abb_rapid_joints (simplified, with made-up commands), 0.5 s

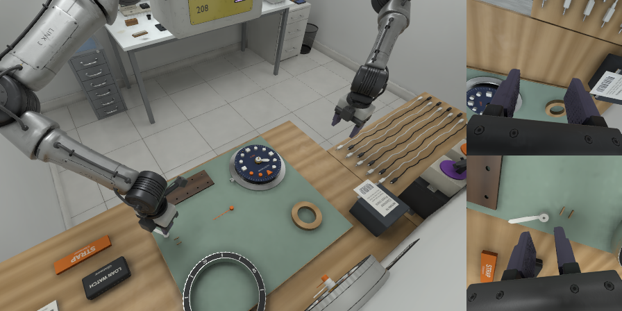R joints 38 65 -79 101 60 -60 -80, 382 -397 92, 0 0 -100, 85 53 -1, 28. L joints 73 49 -105 107 70 -68 -22, 450 247 191, 0 1 -100, 100 9 0, 60. Torso joints 568. Base. Camera 736 -409 756, -52 37 -77, 56 83 2
T_ROB_R: MoveAbsJ [38.4,64.7,-78.9,100.7,59.8,-60.1,-79.8], v10, fine, tool0;
T_ROB_R: g_MoveTo 27.6;
T_ROB_L: MoveAbsJ [72.7,49.4,-104.7,107.3,69.6,-67.8,-21.6], v10, fine, tool0;
T_ROB_L: g_MoveTo 60.0;
Set_torso [567.9];
Set_base [0.0,0.0,0.0];

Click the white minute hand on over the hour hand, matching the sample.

T_ROB_R: MoveAbsJ [36.8,62.5,-79.4,96.5,58.9,-57.5,-80.9], v60, fine, tool0;
Set_base [0.0,0.1,0.0];
